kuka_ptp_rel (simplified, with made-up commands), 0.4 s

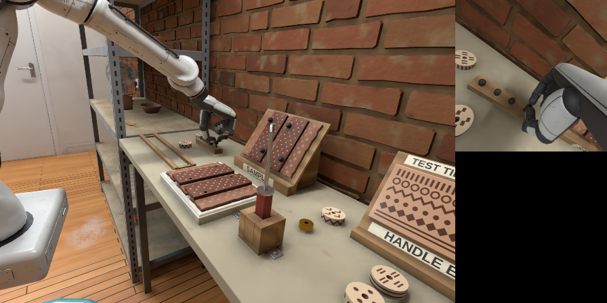R joints -19 16 104 -22 25 15, 684 217 39, 5 1 -100, 98 18 5, 0, tips 24 51 154, 26 80 157, 9 61 96, -14 57 86, -30 57 78. Torso joints 392. Base. Camera 362 -615 324, 38 86 -34, 92 -39 5

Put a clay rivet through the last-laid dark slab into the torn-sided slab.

PTP_REL {A1 5.46, A2 -6.60, A3 5.26, A4 9.36, A5 0.51, A6 -13.20}
SET_ring({ring_x -1.0, ring_y 1.2, ring_z -0.1})
